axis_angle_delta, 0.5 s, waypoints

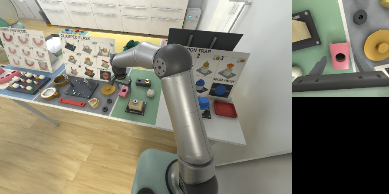R 447 420 44, 0 1 -100, 15 99 1, 78. Camera 5 167 605, 59 13 -80, 22 -98 0

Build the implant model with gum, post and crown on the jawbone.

position: 0.0 0.0 -2.1; rotation: 0.76 -0.58 -0.30 0.1
